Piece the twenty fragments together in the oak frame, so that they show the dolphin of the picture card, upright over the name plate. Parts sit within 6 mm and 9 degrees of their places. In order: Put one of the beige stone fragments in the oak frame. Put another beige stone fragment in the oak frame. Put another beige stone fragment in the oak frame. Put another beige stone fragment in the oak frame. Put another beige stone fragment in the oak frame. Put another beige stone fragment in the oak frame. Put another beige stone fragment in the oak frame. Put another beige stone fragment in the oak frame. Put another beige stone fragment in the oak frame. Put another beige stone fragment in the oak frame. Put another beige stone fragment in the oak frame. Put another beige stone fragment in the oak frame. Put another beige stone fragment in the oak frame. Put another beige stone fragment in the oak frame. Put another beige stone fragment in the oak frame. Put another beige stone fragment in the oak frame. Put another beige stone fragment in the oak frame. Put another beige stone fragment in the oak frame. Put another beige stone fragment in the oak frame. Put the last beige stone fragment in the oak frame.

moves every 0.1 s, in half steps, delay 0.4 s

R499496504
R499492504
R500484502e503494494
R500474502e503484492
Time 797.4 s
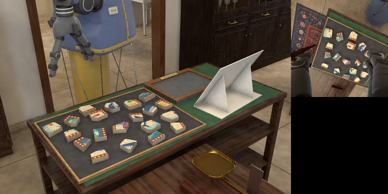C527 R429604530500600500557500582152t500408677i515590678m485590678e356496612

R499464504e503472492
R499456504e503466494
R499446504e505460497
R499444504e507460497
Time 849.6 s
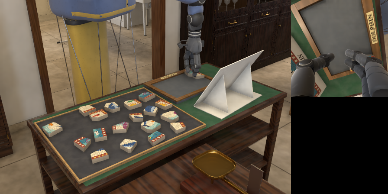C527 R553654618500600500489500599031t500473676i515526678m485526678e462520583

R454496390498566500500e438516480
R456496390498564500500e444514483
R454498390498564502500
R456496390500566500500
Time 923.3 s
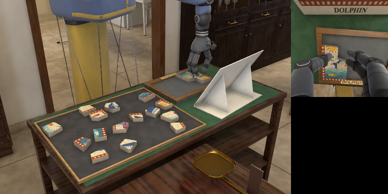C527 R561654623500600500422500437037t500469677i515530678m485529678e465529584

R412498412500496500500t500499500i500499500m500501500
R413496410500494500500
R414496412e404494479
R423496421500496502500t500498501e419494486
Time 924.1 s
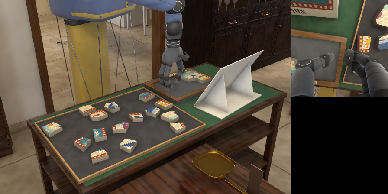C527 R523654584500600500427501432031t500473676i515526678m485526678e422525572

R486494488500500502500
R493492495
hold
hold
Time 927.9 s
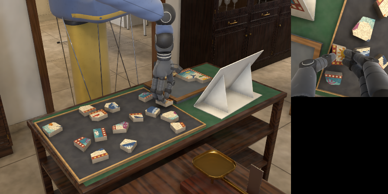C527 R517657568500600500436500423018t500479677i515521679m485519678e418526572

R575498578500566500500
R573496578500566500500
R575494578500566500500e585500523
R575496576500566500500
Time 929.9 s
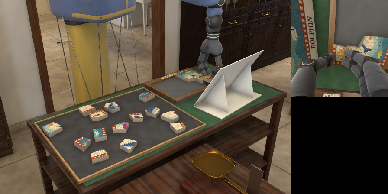C527 R578657624500600500437500577018t500479677i515521678m485519678e482529593

R498498502500506500500
R498502502500504500500
R497506504
R497508504
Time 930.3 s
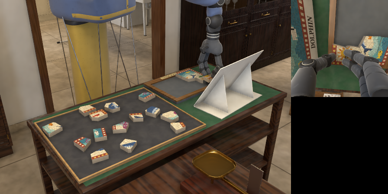C527 R577657623500600500437500578018t500479677i515521678m485519678e482529593

R499506504
R497506504
R495506505
R497506506500498500500
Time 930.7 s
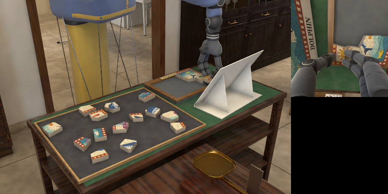C527 R577658624500600500439500579018t500479677i515521678m485519678e482531593

R499506504
R501504504500500500500
R501502504
hold
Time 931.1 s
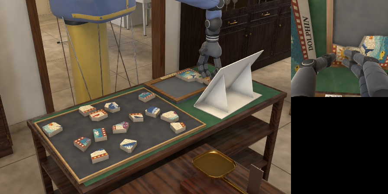C527 R576660624500600500439500579018t500479677i515521678m485519678e482532593

hold
Rt500509496i500493497m500494497
Rt500502499i500499499m500500499
Rt500497500i500502500m500505500
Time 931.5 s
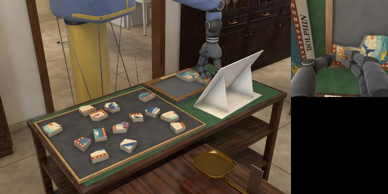C527 R577662624500600500439499579018t500479677i515521678m485519678e482533594

Rt500496500i500503500m500505500
Rt500496500i500503500
hold
hold
hold
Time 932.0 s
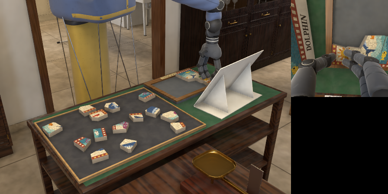C527 R577662624500600500439500579021t500478676i515521678m485521678e482533593

hold
R498488502t500498500i500502500m500502500
R496478499500502500500
R489468492500506500500
R480468483500510500500t500498500i500503500m500503500
R465474466500516500500t500498500
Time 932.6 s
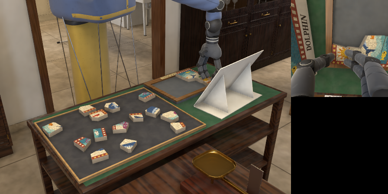C527 R577661624500600500439500579027t500474677i515524678m485524678e482532593

R451480450500524500500e446492468
R435488433500530500500
R423494421500536502500
R416498416500540502500
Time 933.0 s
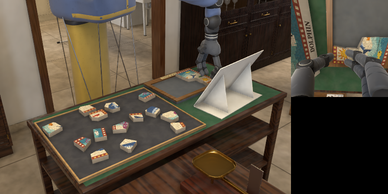C527 R573656621500600500443500582032t500472677i515527678m485526678e476530589

R418496417500540500500
R416498416500540500500
R416498416500538502500e413502471
R420496417500538502500e419498475
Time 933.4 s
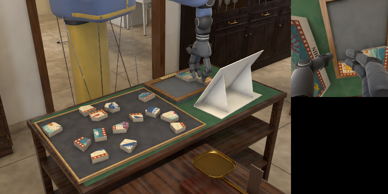C527 R558654606500600500465500594034t500471677i515528678m485528678e458530581

R418496415498540500500e412500478
R418496415498540500500
R416496416500538502500
R416498416500538502500
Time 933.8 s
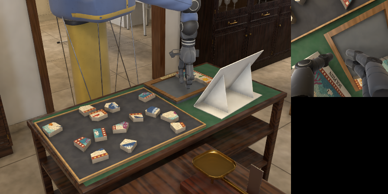C527 R540654587500600501494499600034t500471677i515528678m485528678e437530575

R418498417500540500500
R418498415500540500500e428502493
R418496415498540500500
R418494417498540502500
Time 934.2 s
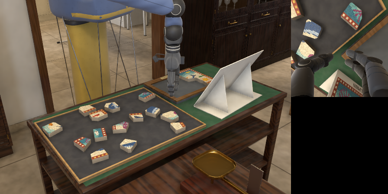C527 R521654569500600501523499597034t500471677i515528678m485528678e417531572

R417496419500538502500
R418496415500538500500
R418496417498540500500
R416496416498540502500e459502502
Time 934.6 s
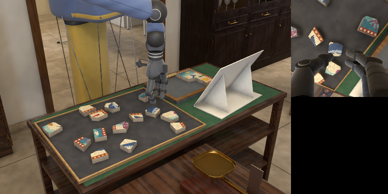C527 R502654550500600501552499586034t500471677i515528678m485528678e401531571

R418496415498540502500e469498501
R420494415498538500500
R419494419498538500500
R424494426498536502500
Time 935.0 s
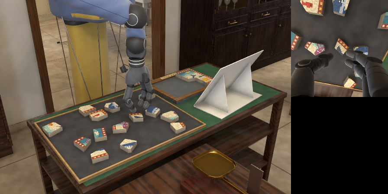C527 R484654532500600501575499566034t500471677i515528678m485528678e388533572

R435494435498530502500
R451492450498524502500
R463492464498518500500
R477492480498510500500e507498497
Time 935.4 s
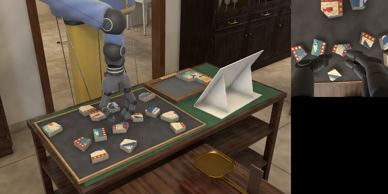C527 R466654513501600501591499542034t500471677i515528678m485528678e381533574

R485494490500506500500
R496496497
hold
hold
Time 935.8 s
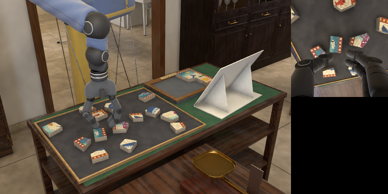C527 R455653503500600501596499526034t500471677i515528678m485528678e379533574

hold
hold
hold
R499494504
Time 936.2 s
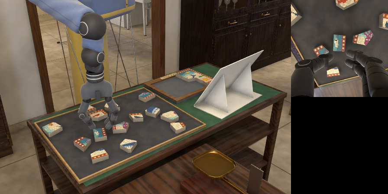C527 R454653502500600501597499525034t500471677i515528678m485528678e379533574

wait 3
R498504510t500502500i500498500m500499500e507516497
R495512519498502500500t500506499i500495499m500496499
R492518527t500502500i500498500m500498500
R491518531t500506499i500495499m500495499
